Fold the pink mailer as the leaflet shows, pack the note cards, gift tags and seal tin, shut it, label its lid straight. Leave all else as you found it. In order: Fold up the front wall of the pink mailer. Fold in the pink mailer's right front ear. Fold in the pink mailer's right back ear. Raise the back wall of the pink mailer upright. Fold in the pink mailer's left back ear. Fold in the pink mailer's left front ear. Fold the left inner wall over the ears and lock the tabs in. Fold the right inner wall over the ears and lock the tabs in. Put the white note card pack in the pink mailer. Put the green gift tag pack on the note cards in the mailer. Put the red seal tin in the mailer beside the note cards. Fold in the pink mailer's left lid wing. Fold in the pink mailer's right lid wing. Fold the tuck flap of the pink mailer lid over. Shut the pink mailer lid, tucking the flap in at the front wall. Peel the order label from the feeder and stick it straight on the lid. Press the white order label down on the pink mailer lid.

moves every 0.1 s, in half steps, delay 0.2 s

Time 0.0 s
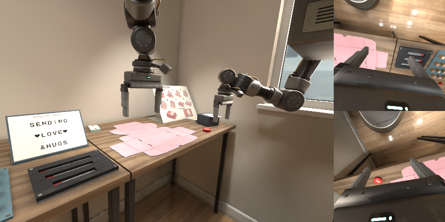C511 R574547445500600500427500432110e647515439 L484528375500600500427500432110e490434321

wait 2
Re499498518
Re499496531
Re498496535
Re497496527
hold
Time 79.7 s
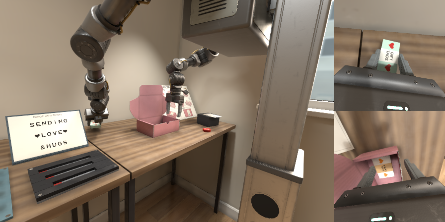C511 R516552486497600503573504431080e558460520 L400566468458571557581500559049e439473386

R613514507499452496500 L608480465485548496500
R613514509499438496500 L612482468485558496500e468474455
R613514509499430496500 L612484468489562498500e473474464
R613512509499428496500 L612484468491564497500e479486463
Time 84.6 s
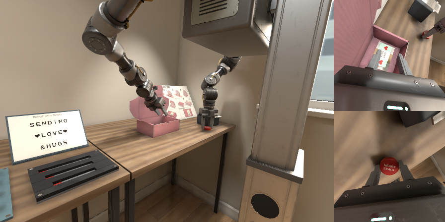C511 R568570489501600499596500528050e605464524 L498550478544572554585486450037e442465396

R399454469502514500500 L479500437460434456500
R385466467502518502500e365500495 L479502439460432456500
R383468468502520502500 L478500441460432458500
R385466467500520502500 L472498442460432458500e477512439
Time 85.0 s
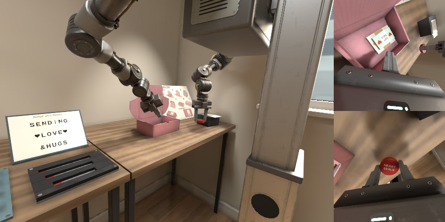C511 R553559483500600500597500522050e592462526 L494550465541574553587451500000e435470383

R384468465500520502500 L464496447462430458500e477508439
R387474467502518502500e379478468 L455492461462430458500
R383480468502518502500e377470460 L447490473462430458500
R381490472502518502500e391478454 L438488482464430457500
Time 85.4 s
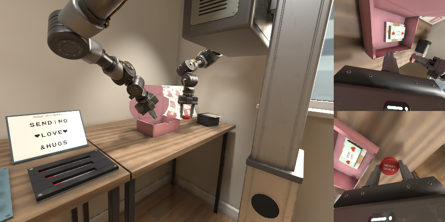C511 R530552477499600501600501509050e567460523 L488549455538576552558436550000e431473370

R379496472500520502500e404492448 L437488487464428457500
R381500472500520502500 L437486489465428459500
R383502471500520502500 L439486490465430459500
R390518474501518504500 L437486491467428459500
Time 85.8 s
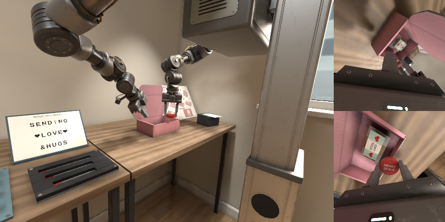C511 R506551471499600502600502496050e544456513 L476547451536578551506443582000e428472361

R403542478501518504500 L437488491467428459500
R437576487501518504500 L437488489467426461500
R473600497503518504500 L442488492469432463500
R497596505 L462492494480454477500
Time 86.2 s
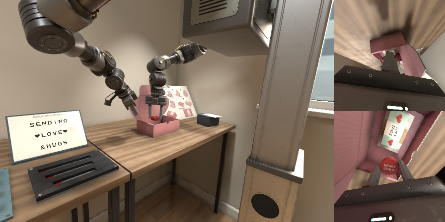C511 R485556465498600502599503483050e530459500 L463545448533580550452469582000e427472356

R503574506 L486496498492480489500
R503542504
R502518502500502500512
hold
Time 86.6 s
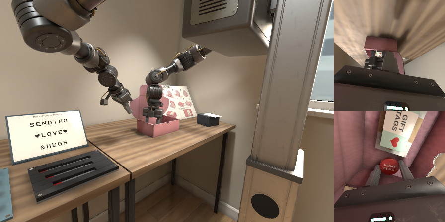C511 R484573466497600503597504477050e529470492 L457543448531581549428487568000e426471354

R502500500
hold
hold
hold
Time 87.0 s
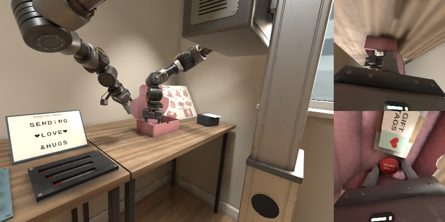C511 R484574466497600503597504476062e529471491 L456543447532581549428486568000e426471354

R500498500
hold
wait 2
R502460500
R502418500
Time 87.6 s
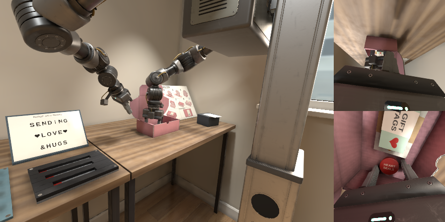C511 R484574466497600503597504476062e529471491 L457543447532581549428486568000e426471354

R504394501
R515400507498502500519
R537428528489514506500
R562458552478526514500
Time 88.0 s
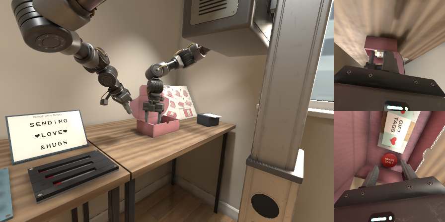C511 R484561466497600503597504476062e530465496 L457543447532581549428486568000e426471354

R579484570471536517500
R584496573467540518500
R583500571464540516500
R581500569464538514500e667500552 L496498503
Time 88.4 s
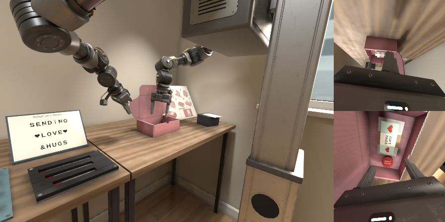C511 R494551474489599493592508461081e548461513 L456543447532581550428486568000e426471354

R579500568467534510500 L472500523
R572504565471528507500 L448500550
R547522547483516505500 L432500567
R517538526 L435500568
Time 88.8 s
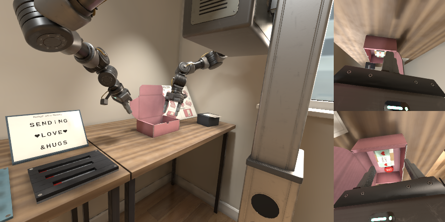C511 R510551488475594475578503437081e580462525 L455543449532581549428486568000e426471356

R499538508498502500500 L461500555
R494526501 L495502539e510490545
R499518496 L524502532
R501518496 L536502530
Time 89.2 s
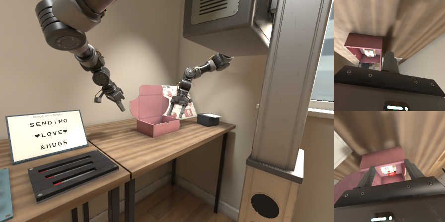C511 R516556495471591469573499431081e589464525 L444543462532581549428487568000e428468369

R504520499 L526502522
R504526499 L514502508
R504528499 L522502484502500502500
L541502465506500501500
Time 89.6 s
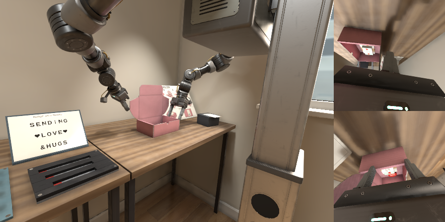C511 R515558495470590469572500431081e589465524 L449544467532581549428486568000e430468375

L544506460506500499500
L539508469508500499500
L535510478510502500500
L536512484512504500500
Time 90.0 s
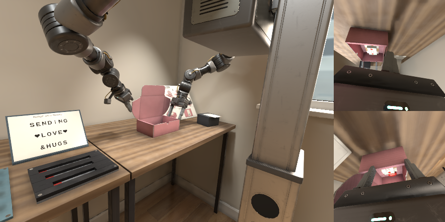C511 R515558495470590468573500431081e589466524 L455544462531580552428484567000e429471367

L535508490512504500500
L536504500512504500500
L537496514514504500500
L539488528516504499500
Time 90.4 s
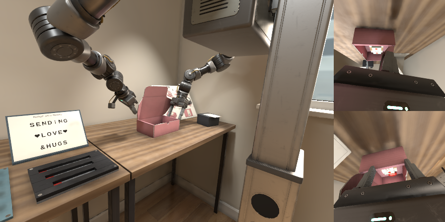C511 R515558495470590467573500432081e589466524 L462545458531575558429478567000e430476359

L541488540516504501500
L543492549517504503500
L535496561513502506500e521514539
L522496571512500508500e521508549
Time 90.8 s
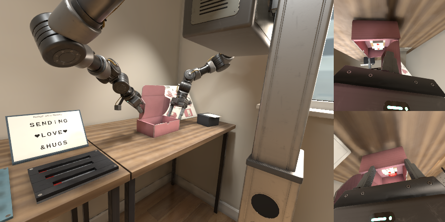C511 R515558495470590467573500432081e589466524 L469544462531569565430470566000e433480358

L505496576512500510500e521502553
L494502572510500510500
L485504553507500507500
L486504535
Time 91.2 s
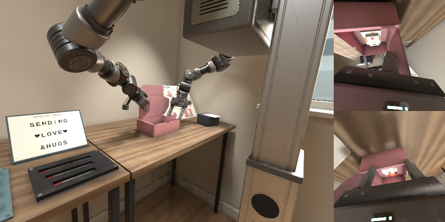C511 R515558495470590467573500432081e589466524 L474543473529565570433461563000e437483367

L486504523502500502500
L491502518
L494502513500500502500
hold
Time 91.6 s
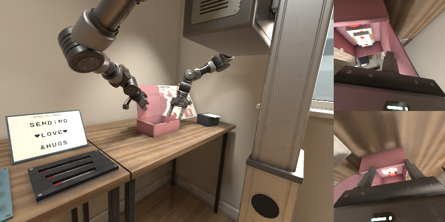C511 R515558495470590468573500431081e589465524 L472543480526564572434457562000e439482372

hold
hold
hold
L509500480497500494500
L520500450492500491500
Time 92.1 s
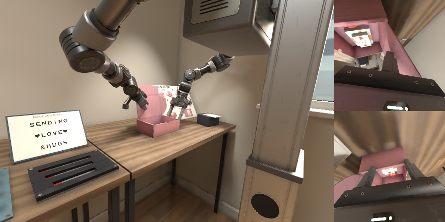C511 R515558495470590468572500431081e589466524 L471543481526564573435456562000e439482373

L511504423488500488500
R504526499 L491508412485500486500
R504518499 L460508424482498489500
R504508499503498495460 L445508439476498492540
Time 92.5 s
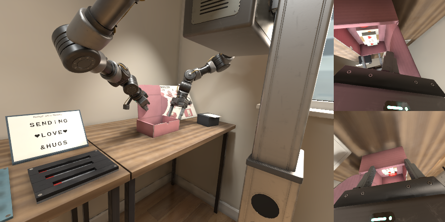C511 R515558495470590467572500431081e589466524 L474543473529565570433462563000e437483366

R504494499504498497460 L467514449469496497540
R503478506502500500460 L507528446464496500540e488478514
R500464535501500506460 L539540457462496501540e505490540
R499458567500500510460 L546548472462496503540e517496564
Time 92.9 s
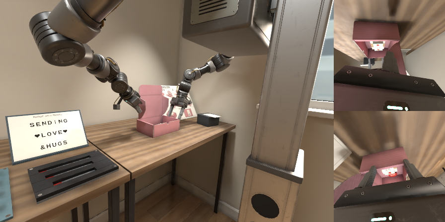C511 R515558495471590468573499431068e589465525 L466545459532573560429476567000e431478358

R497458590498498514460 L538546497462498503540e529496586
R494460594499498516500 L526538512464498502540
R490464595499500516500 L513526514474498500534
R485468590498500514500 L505522505
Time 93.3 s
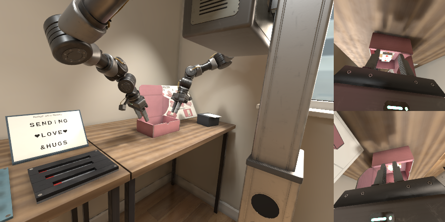C511 R515550505466588468573504431012e594460527 L474553453530587540428493569058e434477369

R465476581496500515500 L500520498
R446486566498498514500 L499520496
R445498534500500510500 L498520498
R456506502 L497526496
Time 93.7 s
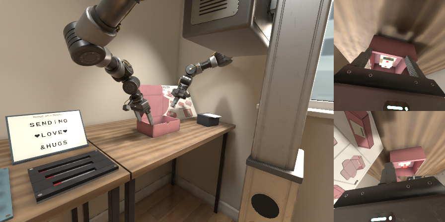C511 R512544524456583466572510432000e594456528 L476558455529591530427501569092e438477378

R466508478e477504498 L497526496
R472508464500500500500
R498504454500500502500 L497526496
R529504444499500506500
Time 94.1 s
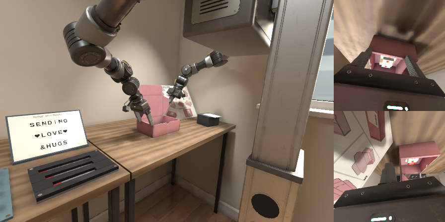C511 R503544526453581466572513432000e586457527 L476558455530590531427501569091e438477378

R543504454499500508500
R536508461499498508500
R525512469500498510500
R519512466498498511500
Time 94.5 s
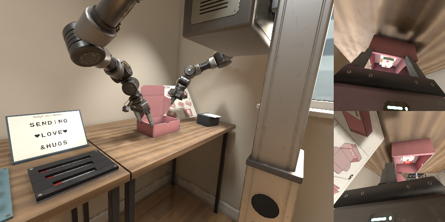C511 R506544516450580466571516432000e594459527 L476558455531590532427501569091e438477378

R510508466498498513500
R502502463498496513500
R490494463500496514500
R477490461501496516500
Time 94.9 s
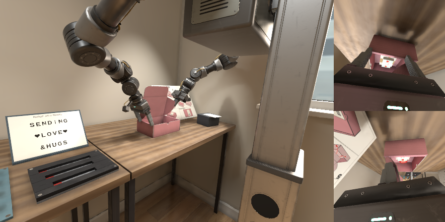C511 R510546509444576466570521432000e602461526 L476558455531590531428501569091e438477378

R462490458501496518500
R452494456503496516500
R441496464504498513500
R433498477508498513500e459516497
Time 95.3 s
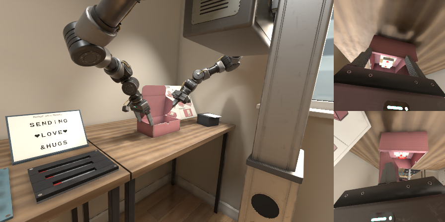C511 R507544502437569465569529434000e605464524 L476558455531590531428501570091e438477378

R428500494508498511500e453516496
R428502508510500510500e450516494
R446504513
R464504512505500505500
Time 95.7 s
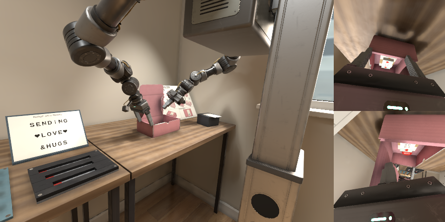C511 R496543497432565467567538437000e598468523 L476558455531590531428501569091e438477378

R478504512
R483504509
hold
R491502506
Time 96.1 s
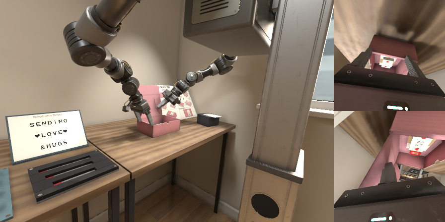C511 R489544498429564470566543438000e593470522 L476558455531590531428501569091e438477378

hold
hold
R492502503
hold
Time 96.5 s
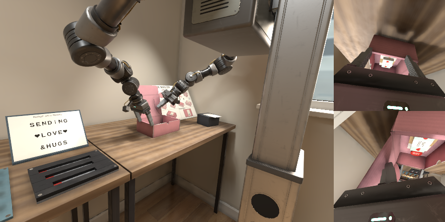C511 R488544499429564470566543438000e592470522 L476558455531590531427501569091e438477378

hold
R523500490495502497500
R553498481493502493500
R580502490488502488500
R587506511487502486500
R576508542489502482500
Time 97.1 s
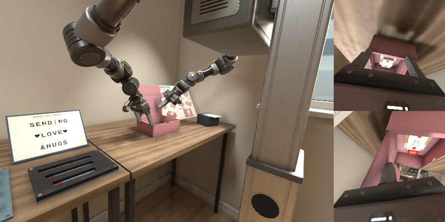C511 R492543497430565469566540437000e596469522 L476558455531590532427501569091e438477377

R557500561494504479500
R534462555504504485500
R516422532511504496540
R503398520518502501540e533440517
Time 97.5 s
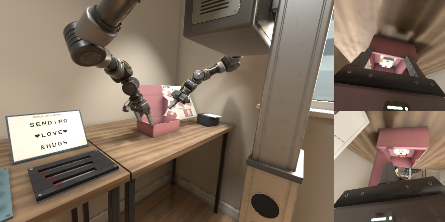C511 R508544503437570466568529433000e605464524 L476558455531590532427501569091e438477378

R492398522519504503540e521440517
R465408532519504503540
R441426533519504503540
R424458495513502502528 L497528496
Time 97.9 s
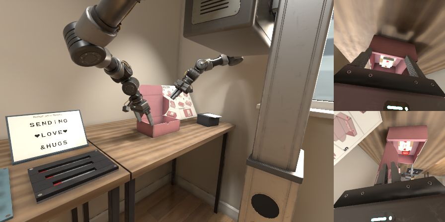C511 R510526508437574475567535434018e611453528 L476558455531590532427501569091e438478378

R424488450504500501462 L497530496
R428504415498500498500
R437508407497500496500
R450510409495500495500
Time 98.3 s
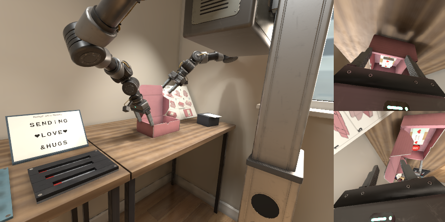C511 R498516507435574483565542437060e602450530 L476558455531590532427501569091e438478378

R463512417493500493500e434516493
R484514432493500493500
R500516451493500493500
R502514475498500498500
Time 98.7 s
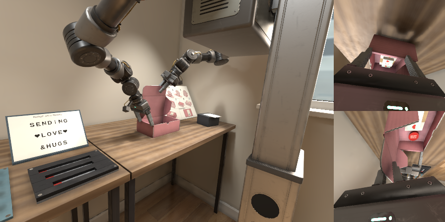C511 R488517488438576481566538435011e587455528 L476558455531590532427501569091e438478378

R493510497505498505500
R476508516525498526500
R461510531542498545500
R453518543554500556500
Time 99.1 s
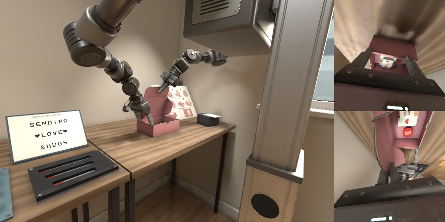C511 R489518482438576480566537435007e584457527 L476558455531590532427501569091e438478378

R447520556557502559497e554602448
R443530561559502561500e533608435
R444536564564504562500e508608428
R451536559561504560504
